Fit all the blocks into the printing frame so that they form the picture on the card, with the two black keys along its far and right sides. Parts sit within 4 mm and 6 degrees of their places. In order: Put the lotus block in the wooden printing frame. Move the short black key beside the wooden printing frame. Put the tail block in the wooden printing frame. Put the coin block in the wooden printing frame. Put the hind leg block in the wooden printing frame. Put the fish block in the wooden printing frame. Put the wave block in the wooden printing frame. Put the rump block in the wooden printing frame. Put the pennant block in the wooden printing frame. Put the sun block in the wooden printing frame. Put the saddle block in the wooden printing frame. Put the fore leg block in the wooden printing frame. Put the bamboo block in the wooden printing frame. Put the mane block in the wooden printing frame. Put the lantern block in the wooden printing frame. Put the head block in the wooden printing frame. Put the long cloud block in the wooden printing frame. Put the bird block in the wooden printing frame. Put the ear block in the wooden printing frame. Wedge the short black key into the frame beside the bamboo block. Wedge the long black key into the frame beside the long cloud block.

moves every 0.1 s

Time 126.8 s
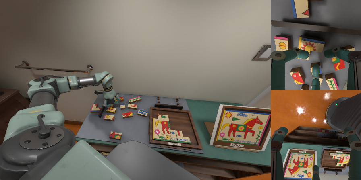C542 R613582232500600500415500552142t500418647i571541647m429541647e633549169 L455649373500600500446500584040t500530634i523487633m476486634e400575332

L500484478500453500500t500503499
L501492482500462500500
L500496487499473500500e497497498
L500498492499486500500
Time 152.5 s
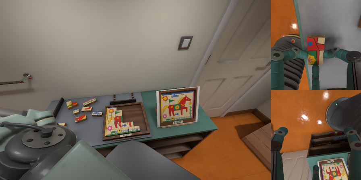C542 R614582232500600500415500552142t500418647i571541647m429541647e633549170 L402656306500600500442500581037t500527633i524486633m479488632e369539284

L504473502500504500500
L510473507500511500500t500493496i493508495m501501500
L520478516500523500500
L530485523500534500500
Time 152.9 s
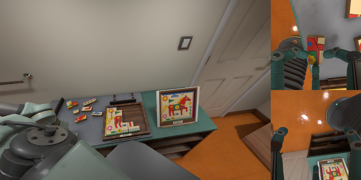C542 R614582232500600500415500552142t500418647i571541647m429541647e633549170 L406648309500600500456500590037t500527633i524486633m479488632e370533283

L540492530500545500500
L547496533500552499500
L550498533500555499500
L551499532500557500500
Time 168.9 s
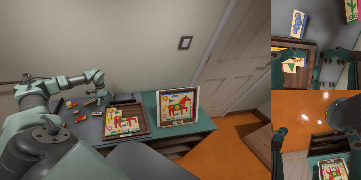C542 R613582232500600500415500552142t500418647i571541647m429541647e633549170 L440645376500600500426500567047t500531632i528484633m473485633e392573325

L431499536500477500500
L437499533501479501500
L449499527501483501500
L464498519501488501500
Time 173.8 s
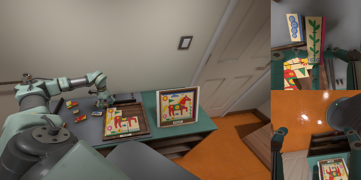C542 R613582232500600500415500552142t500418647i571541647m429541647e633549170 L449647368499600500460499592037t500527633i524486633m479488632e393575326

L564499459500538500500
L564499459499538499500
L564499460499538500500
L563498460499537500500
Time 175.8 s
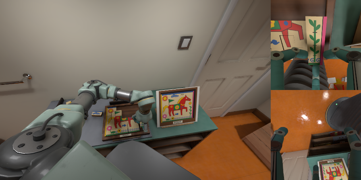C542 R613582232500600500415500552142t500418647i571541647m429541647e632549169 L512647329500600500578500563037t500527633i524486632m479488632e444591346

L499507498
L499510498
L499513499m500501500
L499513500
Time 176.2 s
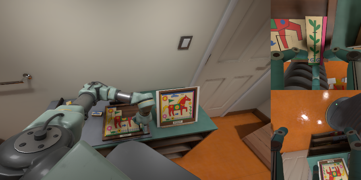C542 R613582232500600500415500552142t500418647i571541647m429541647e632549169 L512651328500600500577500563037t500527633i524486632m479488632e444593345

L498512500
L498510500e500502499
L498507499e500499500
L497505498e500496501
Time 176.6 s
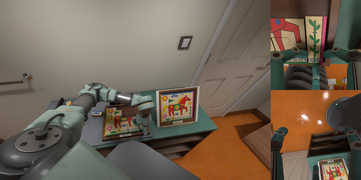C542 R613582232500600500415500552142t500418647i571541647m429541647e632549169 L512655328500600500577500563037t500528633i524486632m479488632e444594345

L496502497
L495501496
hold
hold
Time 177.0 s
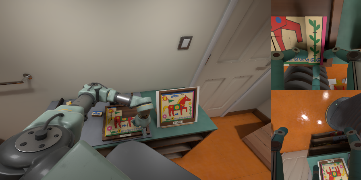C542 R613583232500600500415500552142t500418647i571541647m429541647e632549169 L511656327500600500577500563037t500528633i524486632m479489632e443594345

hold
Lt500495497i495506497
Lt500498499i498502499
L498497499t500501500i501500500m499500500
L497493500t500502500i502499500m498499500
L492486502500499500500t500504500i503498501m496498500
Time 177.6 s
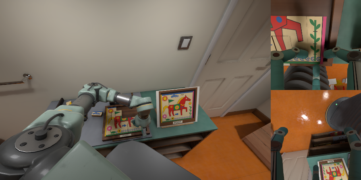C542 R613583232500600500415500552142t500418647i571541647m429541647e632549169 L510655327500600500577500563039t500529633i525486632m478489632e443593345

L485480505500497500500t500503500i502498500m496497500
L470477510500495500500t500503501i502498501m495496501
L455477515500493500500i502499501m496497502
L440481520500492499500
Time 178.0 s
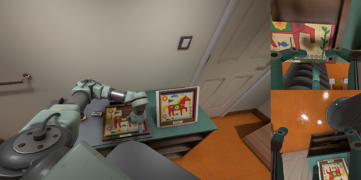C542 R613583232500600500415500552142t500418647i571541647m429541647e632549169 L502648330499600500574500567047t500533633i527484633m473485633e433588345

L431486523500491499500m499499501
L425493524500490500500
L424496525500489500500
L425499525500489501500
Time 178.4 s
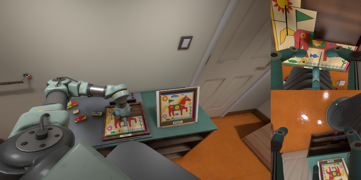C542 R613583232500600500415500552142t500418647i571541647m429541647e632549169 L478645338500600500566500575049t500533634i528484633m472484634e408579337

L425499525500489500500
L425499525500490500500
L425498525500490500500
L425498525500490500500
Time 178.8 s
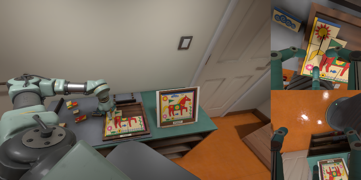C542 R613583232500600500415500552142t500418647i571541647m429541647e633549169 L453645347500600500556500583049t500533634i528484633m472484634e389567323

L425499525500489500500
L425499525501489500500
L425499525501489501500
L426498524501489501500
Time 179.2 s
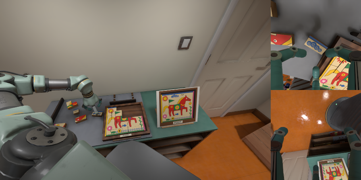C542 R614583232500600500415500552142t500418647i571541647m429541647e633549170 L427645356500600500545500589049t500533634i528484633m472484634e380556313

L426498524500489500500
L425499524500489500500
L425499525500490500500e496498494
L425499525501490501500e498505498
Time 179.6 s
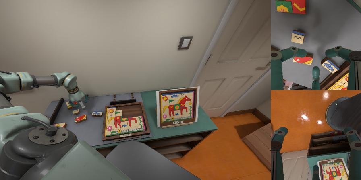C542 R614583232500600500415500552142t500418647i571541647m429541647e633549170 L401645365500600500533500594049t500533634i528484633m472484634e378552308

L427498525501490500500e502508503
L432498522500490500500
L440498519500491501500
L455498514500494501500
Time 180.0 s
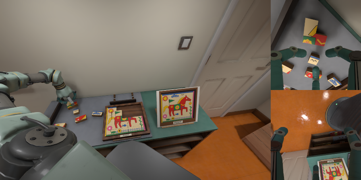C542 R614582232500600500415500552142t500418647i571541647m429541647e633549170 L377645373501600499522500598049t500533634i528484633m472484634e379555310

L470499509501496501500
L485498504
hold
L499498499
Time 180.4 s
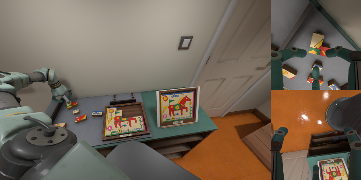C542 R614582232500600500415500552142t500418647i571541647m429541647e633549170 L369645376500600500518500598049t500533634i528484633m472484634e380557312

hold
hold
L500502499
L500507499
L501514499500499500500
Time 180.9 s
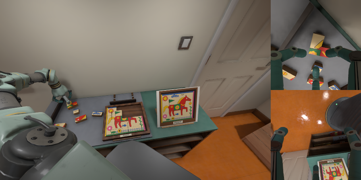C542 R614582232500600500415500552142t500418647i571541647m429541647e633549170 L369647376500600500518500598049t500533634i528484633m472484634e380558313

L502519498
L502522498
L501522498
L500519499
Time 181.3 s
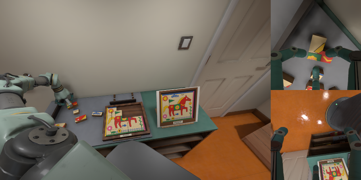C542 R614582232500600500415500552142t500418647i571541647m429541647e633549170 L370654376500600500517500598049t500533634i528484633m472484634e382561315

L500516499
L500511499
L500507498
hold
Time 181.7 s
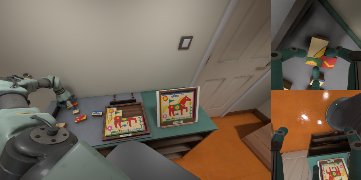C542 R614582232500600500415500552142t500418647i571541647m429541647e633549170 L370659376500600500517500598049t500533634i528484633m472484634e383564316

L500500499
hold
Lt500496499i497502499m503502499
Lt500488499i490506499m510505499
hold
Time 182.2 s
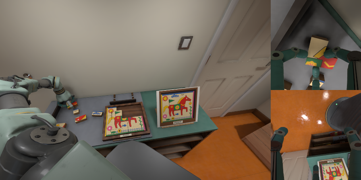C542 R614582232500600500415500552142t500418647i571541647m429541647e633549170 L370659376500600500517500598041t500528634i525486634m475485634e383564317

Lt500497499i496502499m503502499
Lt500499497i494504496m506504496
Lt500497496i491506495m509506495
Lt500494496i490506495m510506495
hold
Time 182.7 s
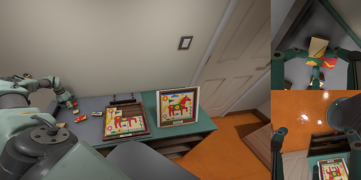C542 R614582232500600500415500552142t500418647i571541647m429541647e633549170 L370659376500600500517500598040t500530633i524487633m476486633e383564317

hold
L500496499
L500492499
L500484499
L501476498
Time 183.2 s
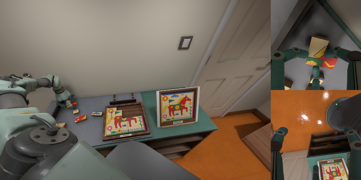C542 R614582232500600500415500552142t500418647i571541647m429541647e633549169 L370656376500600500517500598040t500530633i524487633m476486633e383563316

L507472497
L516471495500501500500
L533477492500504500500
L549483489500506500500
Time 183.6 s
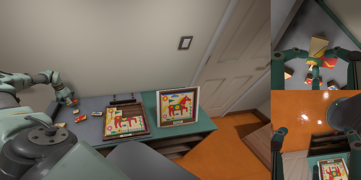C542 R614582232500600500415500552142t500418647i571541647m429541647e633549170 L377648374500600500520500598040t500530633i524486633m477486633e380557312

L565491485500508500500i491506495m508507495
L575495483500509500500
L580498481500509500500
L582499481500509500500
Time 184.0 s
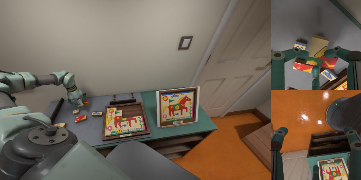C542 R614582232500600500415500552142t500418647i571541647m429541647e633549170 L402647369499600500530500596040t500530634i523486633m476487633e379554310

L582499481499509499500
L581498482500510499500i492507495
L581498482500510499500
L581499482500510500500
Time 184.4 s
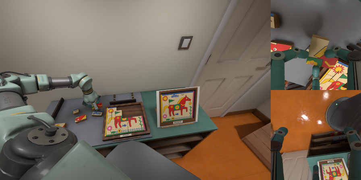C542 R614582232500600500415500552142t500418647i571541647m429541647e633549170 L430647363500600501541500591040t500530634i523487633m476487633e382560316

L582499481500510500500e529530532
L582499481500510500500e537531536
L581498482500510499500e544529538
L580499482499509499500
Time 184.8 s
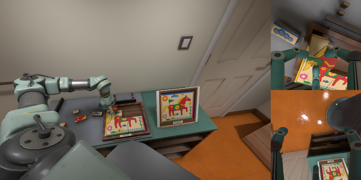C542 R613582232500600500415500552142t500418647i571541647m429541647e633549170 L458647357500600500551500586040t500530634i524487633m476487633e393570327

L574499483499509499500
L565498485500508500500i493507495m507507496
L548498488500506500500
L532499492
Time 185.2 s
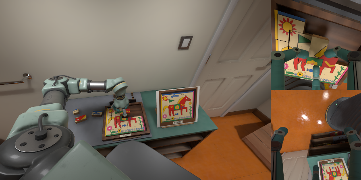C542 R613582232500600500415500552142t500418647i571541647m429541647e632549169 L479646352500600500558500581040t500531634i524487633m476487633e409578338

L516499495
L506499498500501499500
hold
hold
